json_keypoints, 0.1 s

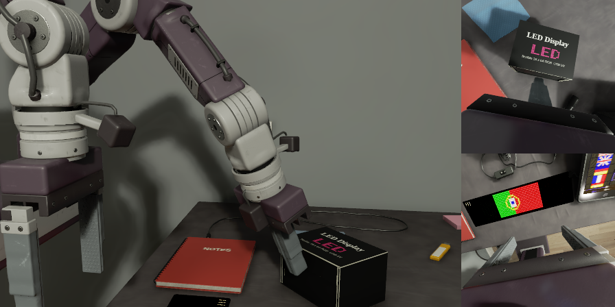R 287 -165 876, 0 0 -100, 0 -100 0, 110. L 527 79 808, 31 28 -91, 67 -74 0, 0. Camera 540 -561 1096, -17 97 -18, 98 18 -1
{"right": {"points": [287.7, -165.2, 995.8, 287.4, -100.3, 875.8, 287.4, -230.3, 875.8]}, "left": {"points": [489.8, 45.4, 916.5, 533.7, 71.8, 807.6, 520.4, 86.7, 807.6]}}

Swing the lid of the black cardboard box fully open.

{"right": {"points": [287.8, -165.1, 995.5, 287.6, -100.2, 875.4, 287.6, -230.2, 875.6]}, "left": {"points": [497.2, 52.7, 896.8, 541.5, 78.8, 787.9, 528.2, 93.7, 787.9]}}
